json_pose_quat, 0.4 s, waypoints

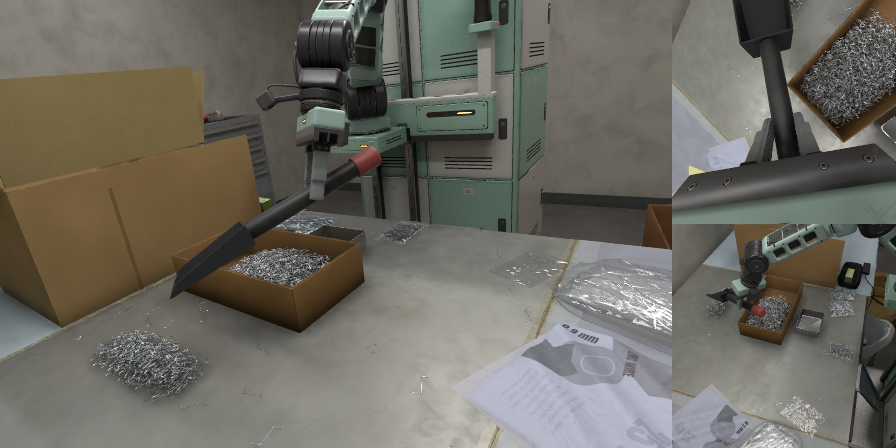R 828 159 231, 33 -2 -94, -55 -82 -17, 28. Camera 1299 573 394, -74 -59 -33, -59 80 -13
{"arm": {"position": [0.828, 0.159, 0.231], "rotation": [0.041, -0.939, 0.299, -0.162], "gripper": 0.028}}

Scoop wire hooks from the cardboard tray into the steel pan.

{"arm": {"position": [0.805, 0.114, 0.237], "rotation": [0.003, -0.848, 0.521, -0.102], "gripper": 0.001}}
